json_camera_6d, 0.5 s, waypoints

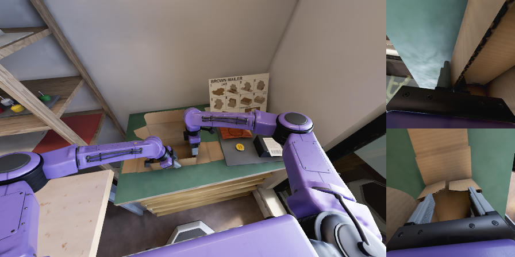R 1 94 687, 0 67 75, 16 74 -66, 74. L -83 189 679, 42 55 72, -16 -74 65, 8. Base. Head -11 49. Camera 665, 0 -66 -75
{"right": {"position": [0.001, 0.094, 0.687], "rotation": [0.988, -0.119, 0.102, 0.156, 0.737, -0.658], "gripper": 0.074}, "left": {"position": [-0.083, 0.189, 0.679], "rotation": [-0.893, 0.393, 0.218, -0.165, -0.738, 0.655], "gripper": 0.008}, "base": [0.000, 0.000, 0.000], "head": [-0.199, 0.850]}

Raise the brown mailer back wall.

{"right": {"position": [0.001, 0.102, 0.692], "rotation": [0.989, -0.113, 0.097, 0.149, 0.732, -0.665], "gripper": 0.070}, "left": {"position": [-0.091, 0.181, 0.672], "rotation": [-0.890, 0.404, 0.210, -0.179, -0.735, 0.654], "gripper": 0.030}, "base": [0.000, 0.000, 0.000], "head": [-0.199, 0.850]}
